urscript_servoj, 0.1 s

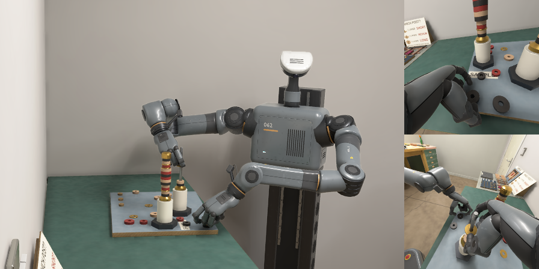R joints 27 76 -6 112 106 -77 13, 521 -258 190, -28 33 -90, 85 52 -7, 14, tips 17 25 108, 26 65 109, 6 45 65, -13 42 58. L joints 58 28 -59 92 57 -55 51, 591 -116 30, -25 -35 -90, -89 45 7, 28, tips 17 -16 108, 27 -77 109, 6 -44 75, -13 -40 67. Torso joints 614. Camera 2174 550 648, -90 -40 -18, -41 91 4
servoj([0.4744, 1.3277, -0.1111, 1.9542, 1.8568, -1.3451, 0.2256]) # right
rq_move(218) # right
set_thumb([0.017, 0.025, 0.108]) # right
set_index([0.026, 0.065, 0.109]) # right
set_middle([0.006, 0.045, 0.065]) # right
set_ring([-0.013, 0.042, 0.058]) # right
servoj([1.0057, 0.4968, -1.0359, 1.6056, 0.9925, -0.9683, 0.8960]) # left
rq_move(182) # left
set_thumb([0.017, -0.016, 0.108]) # left
set_index([0.027, -0.077, 0.109]) # left
set_middle([0.006, -0.044, 0.075]) # left
set_ring([-0.013, -0.040, 0.067]) # left
set_torso([0.614])

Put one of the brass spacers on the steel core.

servoj([0.4087, 1.3069, -0.1287, 1.9715, 1.8121, -1.2918, 0.1944]) # right
rq_move(227) # right
set_thumb([0.018, 0.027, 0.106]) # right
set_index([0.026, 0.061, 0.107]) # right
set_ring([-0.014, 0.042, 0.058]) # right
rq_move(181) # left
set_thumb([0.017, -0.015, 0.108]) # left
set_index([0.026, -0.076, 0.109]) # left
